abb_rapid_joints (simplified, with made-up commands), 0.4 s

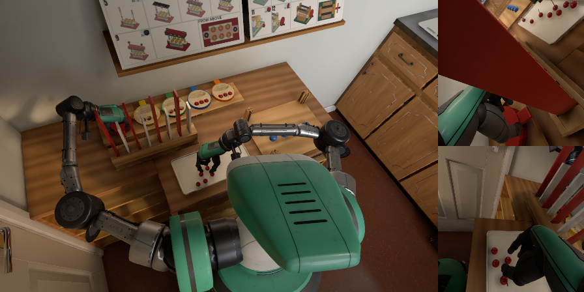R joints 99 33 -83 117 95 -56 16, 364 90 72, -29 9 -95, 30 95 0, 11, tips 15 29 124, 15 65 126, 6 44 74, -10 40 66, -22 39 60. L joints 101 62 -77 63 119 -83 -80, 600 391 89, 14 2 -99, -20 98 0, 23, tips 14 -20 124, 15 -73 125, 6 -43 74, -10 -39 65, -21 -38 58. Torso joints 154. Base. Camera -6 211 923, 47 -20 -86, -24 -97 9
T_ROB_R: MoveAbsJ [98.8,32.5,-82.7,117.4,95.5,-56.3,16.0], v10, fine, tool0;
T_ROB_R: g_MoveTo 10.7;
T_ROB_R: Set_thumb [14.9,28.7,124.1];
T_ROB_R: Set_index [15.0,65.3,125.5];
T_ROB_R: Set_middle [6.5,43.6,74.4];
T_ROB_R: Set_ring [-9.8,39.9,65.9];
T_ROB_R: Set_little [-21.5,39.0,59.6];
T_ROB_L: MoveAbsJ [101.1,62.2,-77.1,63.5,119.0,-83.3,-80.0], v10, fine, tool0;
T_ROB_L: g_MoveTo 22.7;
T_ROB_L: Set_thumb [14.4,-20.5,124.2];
T_ROB_L: Set_index [14.8,-73.0,125.3];
T_ROB_L: Set_middle [6.5,-43.3,73.6];
T_ROB_L: Set_ring [-9.7,-39.4,64.7];
T_ROB_L: Set_little [-21.5,-38.3,58.3];
Set_torso [153.9];
Set_base [0.0,0.0,0.0];

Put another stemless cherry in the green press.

T_ROB_R: MoveAbsJ [96.7,32.6,-84.7,118.6,91.9,-54.3,17.0], v60, fine, tool0;
T_ROB_R: g_MoveTo 11.0;
T_ROB_R: Set_thumb [15.0,28.5,124.1];
T_ROB_R: Set_index [15.1,65.7,125.2];
T_ROB_R: Set_middle [5.7,43.6,74.7];
T_ROB_R: Set_ring [-9.8,39.9,66.8];
T_ROB_R: Set_little [-21.3,38.8,60.2];
T_ROB_L: MoveAbsJ [101.1,62.0,-77.1,63.2,119.0,-83.4,-80.1], v10, fine, tool0;
T_ROB_L: g_MoveTo 22.8;
T_ROB_L: Set_thumb [14.6,-20.3,124.3];
T_ROB_L: Set_index [14.8,-73.0,125.2];
T_ROB_L: Set_middle [6.5,-43.5,73.9];
T_ROB_L: Set_ring [-9.8,-39.9,65.3];
T_ROB_L: Set_little [-21.4,-39.3,59.2];
Set_base [-0.1,0.0,0.0];
